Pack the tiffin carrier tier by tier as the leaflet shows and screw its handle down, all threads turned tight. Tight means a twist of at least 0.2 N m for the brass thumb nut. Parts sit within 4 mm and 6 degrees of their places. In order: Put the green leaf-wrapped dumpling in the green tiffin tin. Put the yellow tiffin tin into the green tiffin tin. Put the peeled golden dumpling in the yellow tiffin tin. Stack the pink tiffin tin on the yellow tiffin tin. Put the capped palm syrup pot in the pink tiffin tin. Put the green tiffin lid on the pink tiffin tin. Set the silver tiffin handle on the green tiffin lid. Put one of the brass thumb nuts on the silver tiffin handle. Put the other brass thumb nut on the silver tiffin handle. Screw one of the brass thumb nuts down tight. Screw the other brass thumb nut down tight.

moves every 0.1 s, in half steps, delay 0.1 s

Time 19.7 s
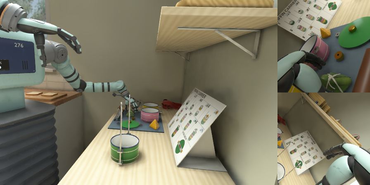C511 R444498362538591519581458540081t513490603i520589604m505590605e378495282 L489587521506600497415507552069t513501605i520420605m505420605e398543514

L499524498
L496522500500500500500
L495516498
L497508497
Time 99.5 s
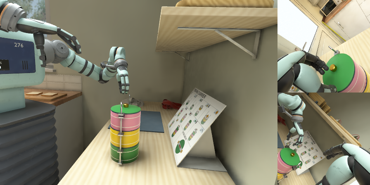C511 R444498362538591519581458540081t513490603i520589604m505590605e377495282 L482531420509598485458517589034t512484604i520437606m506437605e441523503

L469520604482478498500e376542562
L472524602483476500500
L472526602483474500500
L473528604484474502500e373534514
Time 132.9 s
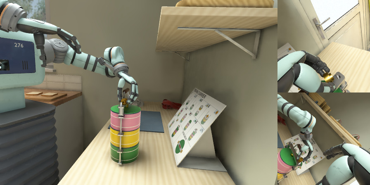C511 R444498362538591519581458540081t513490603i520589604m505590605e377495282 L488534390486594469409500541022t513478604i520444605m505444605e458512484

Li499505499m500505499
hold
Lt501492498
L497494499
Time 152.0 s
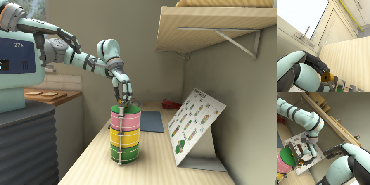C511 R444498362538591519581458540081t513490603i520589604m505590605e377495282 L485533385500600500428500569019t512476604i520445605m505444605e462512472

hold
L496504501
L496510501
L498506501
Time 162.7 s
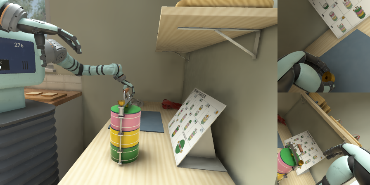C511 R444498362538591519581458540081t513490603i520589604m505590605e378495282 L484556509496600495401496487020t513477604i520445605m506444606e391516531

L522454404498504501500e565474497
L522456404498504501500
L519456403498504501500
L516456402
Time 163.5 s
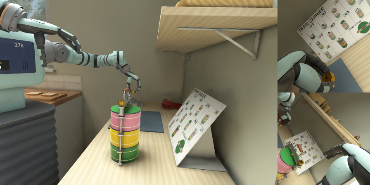C511 R444498362538591518581458540081t513490603i520589604m505590605e378495282 L493538466496600495401495490020t513477604i520445605m506444606e423500526

L505458400501502497500e581506442
L500458397e583510430
L493460398501500497500e579512421
L489462397503500497500
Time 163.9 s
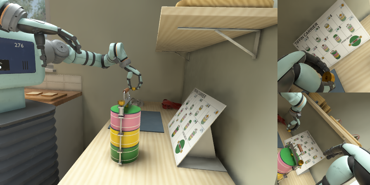C511 R444498362538591518581458540081t513490603i520589604m505590605e378495282 L494530444497600496401496491020t513477604i520445605m506444606e441499513

L485470399505500496500
L480482407505498496500
L482504436
L488524468501500497500
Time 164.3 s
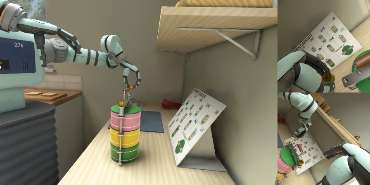C511 R444498362538591519581458540081t513490603i520589604m505590605e378495282 L492525423499600500401499489020t513477604i520445605m506444606e456498495

L492520490
Lt499494499i500501500m499506498
L499498503498500501500
hold
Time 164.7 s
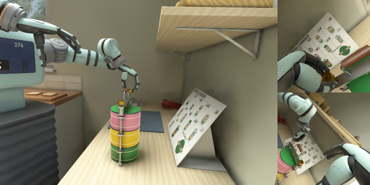C511 R444498362538591519581458540081t513490603i520589604m505590605e377494282 L491529421500600500401500489020t513477605i520445605m505444606e458500491

Lm500505498
L496502500t499494498
L496506501t499495499i500501500m500504499
L496506501
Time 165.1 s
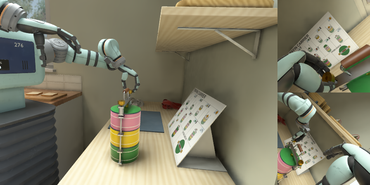C511 R444498362538591519581458540081t513490603i520589604m505590605e377495282 L491530421500600500401500489020t513477605i520445605m505445606e458501491

L498504501
L498504501m500505498
L498504501m500504498
Lt499496499
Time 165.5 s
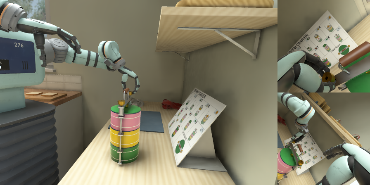C511 R444498362538591519581458540081t513490603i520589604m505590605e377495282 L491532421500600500401500489021t513478605i520445605m505444606e458502491

Li500500499
hold
hold
Lt500493498i500501500m500505498
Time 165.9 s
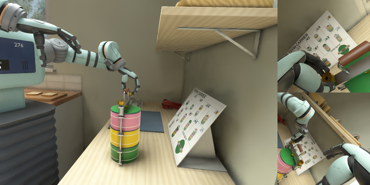C511 R444498362538591519581458540081t513490603i520589604m505590605e377495282 L491532421500600500401500489021t512478605i520445605m505445605e457502491

Lt500492498i499503500
L496496501t500491498
Lm500506498
L496498501
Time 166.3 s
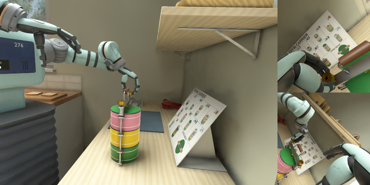C511 R444498362538591519581458540081t513490603i520589604m505590605e377495282 L491532421500600500401500489020t513477604i520445605m505444605e457502492

Lt500493498m500505498
hold
hold
R521508511496500506500t500505501i500492501m500494500 L496504501e499512496
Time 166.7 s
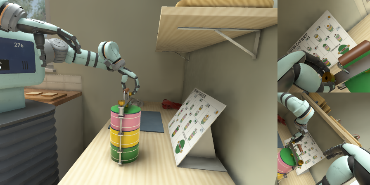C511 R444498362538591519581458540081t513490603i520589604m505590605e377495282 L491532421500600500401500489020t513477604i520445605m505444605e457502492

R547522523492498514500t500511501i500486501m500489500 L496510501e498518494
R568536532490498519500t500512501i500486501m500488500 L498508501
R581546540488498519500t500513500i500489500m500488500
R585548545488498519500t500511500i500489500m500488500
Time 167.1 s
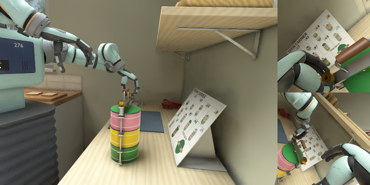C511 R456504367527595514585470543064t513500605i520575606m505579605e387494288 L491534421500600500401500489020t513477604i520445605m505444605e457505491

R585548549489500521500t500512500i500489500m500488500 Lt499491498i500503499m500506498
R586544551489500521500t500504500i500499500m500498500 Lt499490498
R584544554489500521500t501518498i499493499m500493499 Li500504499
R574554553490502519500t500502500i500498500m500496500
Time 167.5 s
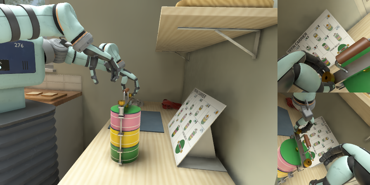C511 R475516377510599505588489546044t513511605i520566606m505569605e404493305 L491534421500600500401500489020t513477604i520445605m505445605e457505492

R558562546490500514500t500503500m500495500
R531552527494486507500t500509498i500494499m500494499
R510538509498472501500t500499500i501500500m500499500
R499530498501466497500i500501500
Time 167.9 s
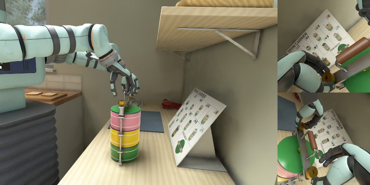C511 R485528385499600500585501552028t513520604i520561605m505562605e413495321 L491534421500600500401500489020t513477604i520446605m505445605e457505491

R495524498502466499500
R496520500500472500500
R498514501500478500500
hold
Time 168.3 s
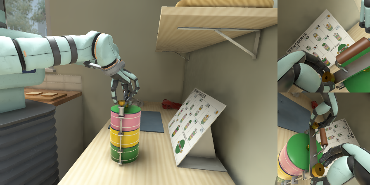C511 R485534385500600500571500571035t513516604i520563605m505563605e413501323 L491534421500600500401500489019t513477604i520446605m505445605e457505492

hold
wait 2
R498498501t500502500i500497500m500497500 L498498501t500492498i499503499m500505499
R500498500t500505500i500495500m500495500 Lt500497500i500501500m500502500
L498498501500502500500t500499500m500501500
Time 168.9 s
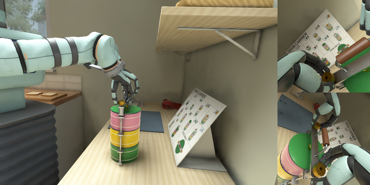C511 R485534385500600500569500573034t513516604i520563605m505563605e413501324 L491534421500600500401500489020t513477604i520446605m505445605e457505492

R498496501499508498500t500504500i500495500m500495500 L498498501500510500500
R498496501500546500500t500504500i500496500m500496500 L497498499500546500500i500501500
R496498500500584500500i500498500m500498500e499484492 L496498500500584500500
R494498502499602498500t501515496i499493498m500494498 L496498501499602498500
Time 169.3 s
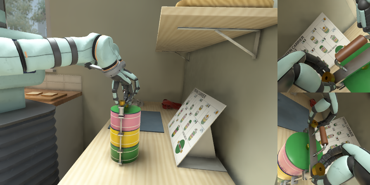C511 R486534385499600500579501561023t513521604i520557605m505556605e413500323 L491534421499600500400499505021t514479605i520446605m505445605e455507494

R496496501499606498500t503525491i498487496m500489495 L499496503499608498500
R498496501500608500500 L499496503499608498500e477526517
R499494498499600498500t503517495i499492498m499493497 L500496500497600499500t498500499i499499499m500499499
R499494498497560499500t501505499i500498499m499498499 L499496498497562499500t498504499i499495499m500494499
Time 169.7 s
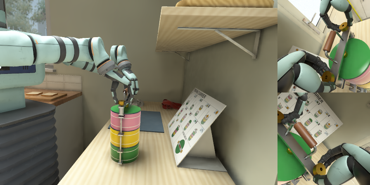C511 R485535385499600501599501487019t511523604i520555605m506555605e416495329 L490534422500600501434499575022t514478605i521444605m505444606e447513502

R497494499497520499500t500499500i500501500m500501500 Lt498505499i499494499m500492499
Rt501498500i500502500m501502500 L494496496500502500500t499505500i500494500m500495500
Rt501498500i500503500m501502500 Lt500502501i500498501
Rt501497500i500503500m500502500
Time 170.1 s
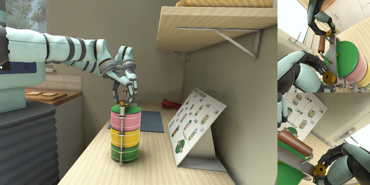C511 R486534385500600500592500461023t511521604i520557605m505557605e418492334 L491534421500600500456500590032t512482604i520438605m505438605e447514502

Rt500497500i500503500m500503500 Lt501500500
hold
hold
Rt501499500m500502500
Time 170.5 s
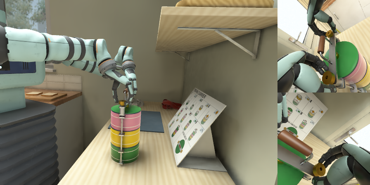C511 R486534385500600500592500461029t512519604i520561605m506560605e418492335 L491534421500600500456500590033t512483605i520438606m505438605e447514502

Rt501499500
R495498498 L497496497
R494496496 L497496497
hold
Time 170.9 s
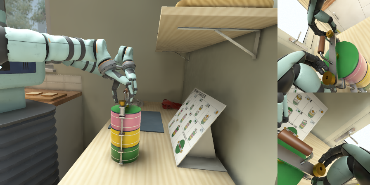C511 R485534385500600500592500461031t512518604i520561605m506562605e418492334 L491534421500600500456500590033t512483604i520438606m505438605e447514502

hold
hold
R496498500501454502500 L497496499500454500500e501494502
R496498500501408502500 L495498498500406500500
R494496496502392499500 L494496496502392499500e520476486
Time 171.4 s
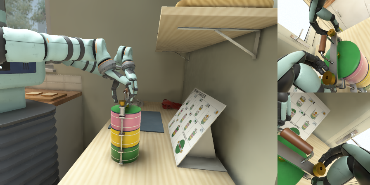C511 R485534385499600499597500474031t512518604i520561605m506562605e417493331 L491534421500600500444500583033t512483604i520438606m505438605e447514502

R496496495502390499500 L496494495500392500500
R499498496502388499500 L499494496499390498500
R499498498502398499500t500502500 L498496501501398497500t500498500i500503500m500502500
R501496502504438499500t500504500 L498496501502438499500t500495500i500506500m500504500
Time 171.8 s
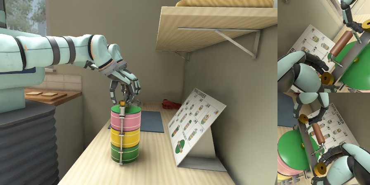C511 R485534385499600499584501554032t512518604i520562605m506562605e413500322 L490534421499600500401499514033t513483604i520438606m505438605e454507496

R500496504502478499500 L496496501502480499500
R496496501t500504500 Lt500496500m500504500
R496496500500508500500i500498500m500498500 L494496500500508500500t500501500m500499501
R497496497500546500500t501514496i499491498m499492498 L495496498500546500500t501492498i500504499m500503499
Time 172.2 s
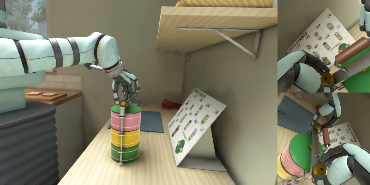C511 R486534385500600500566500575028t513521604i520561605m506562605e413501324 L491534421500600500401500487024t513479604i520444606m505442605e457503491

R497496497500586500500t500501500i500495500m500496500 L497498497501586502500t501483495i499509497m500507497e459548550
R496496501500604500500t500497500i500499500m500496500 L496498501500604500500t502477492i499512496m500510496
R496496501502608499500t501507498i499496499 L497496503497608499500t502477492i498512496m500510496
R498498501501608497500t503523492i498489497m500491497 L501496502497608499500t502477491i498512496m500511496e472528523
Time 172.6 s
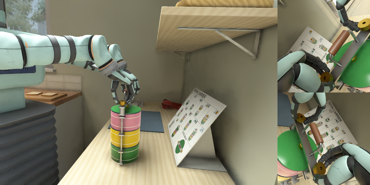C511 R486534385499600500595501530023t512523604i520558605m505558605e414496323 L490534421499600501408499540019t514476603i520446605m505443604e451510500

R497496499499600498500t504528489i498486496m499487495 L500494500499600498500t501483494i498509497m500508497
R499496496497562499500t502519493i499491497m499492496 L499494498499562498500t499495498i500503499m500503499
R499496496498522501500t501503499i499499500m500499499 Lt499501500i500499500m500499500
R496496495t500492501i500504500m500504500 Lt499502500i500499500m500499500
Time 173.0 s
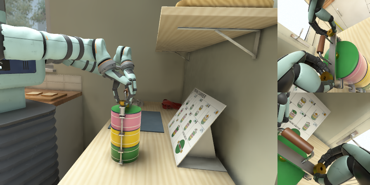C511 R486534386500600500594500465019t513526603i520557605m505557605e418491333 L490534421500600500453500588018t515475603i520445605m505443604e447514502

R496496495500498500500t500491501i500505501m501505501 L497496497t499502500i500498500m500498500
Rt500491501i500505500 Lt499502500i500498500m500498500
R496498501500492500500i500502500 L498496501500492500500t499501500
R496498501500454500500t500499500 L498498501500454500500t499501500i500498500e499496503
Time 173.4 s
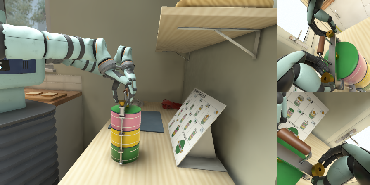C511 R486534385500600500593500464031t513518604i520561605m506562605e418491333 L490534421500600500454500589024t514479604i521443605m505441605e447514502

R496498500500414500500 L497498499500414500500i500499500
R496496495502396499500 L496496495500396500500t500501500i500497500
R496496495503392501500m500499500 L496494495500394500500t500502500e535480461
R497496497502392499500 L497496497500394500500t499503500m500499500
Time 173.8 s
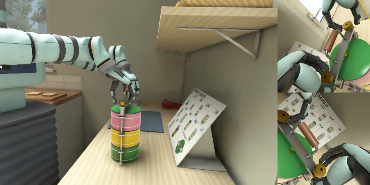C511 R485534385500600499599501517033t513516604i520562605m506562605e414495324 L490534421499600500414499551027t514480604i521441605m505440605e449510501

R499496498502400499500t500503500i500498500m500497500 L497496499501400497500t499499501i499503501m500502501
R500498500502438499500t500505500i500496500m500495500 L499494503501438497500t499497501i499504501m500504501
Rt500505500i500496500m500495500 Li499505500
Rt500505500i500496500m500496500 Lt500496499i500504499m500502499
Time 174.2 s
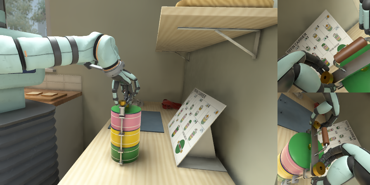C511 R486534385500600500567500575029t513519604i520560605m506560605e413500323 L491534421500600500401500487027t513480604i520442606m505441605e457504492

R494494500500508500500t500503499i500498500m500498499 L494496500502508499500t501487497i499508498m500507498
R495496498500546500500t501514496i499494498m499493497 L494496496500546500500t501489497m500506498
R495496498500586500500t502516495i499492498m499491497e498482490 L494496496501586502500t501487497i499509498m500507498
R494496500500604500500t502517495i499491498m499491497 L496496500500604500500t501486496m500508497
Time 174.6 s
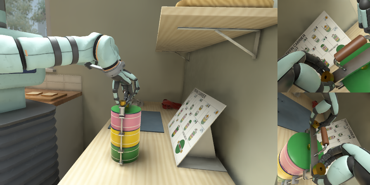C511 R486534385499600500576501565021t512523604i520557605m506556605e413499322 L490534421500600500400500501019t513476604i520445605m505443605e455506494

R496496501499608498500t503519493i498490497m500490496 L496496501499608498500i499508498e460534541
R498494501499608498500t503521493i498489497m500490496 L498498501497610499500t501489497i499507498m500506498
R497494499499600498500t502515495i499492498m500493497 L499496498497602499500t500493498i499504499m500504499
R497494499499562498500t501505499i500497500m500498500 L499494496497562499500t500497500i500501500m500501500
